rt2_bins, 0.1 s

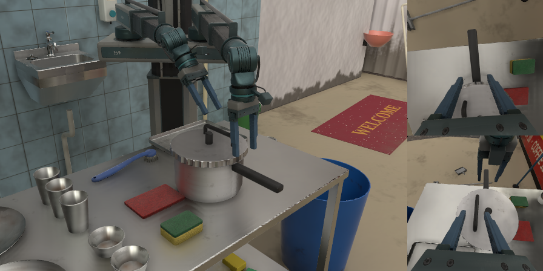R 777 240 1056, 43 50 -76, 71 -70 -6, 44. L 929 336 998, 7 7 -100, 71 -71 0, 58. Camera 1864 273 1455, -91 -5 -41, -5 100 0

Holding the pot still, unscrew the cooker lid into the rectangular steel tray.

0 129 128 129 129 128 128 115 128 128 128 128 128 128 70
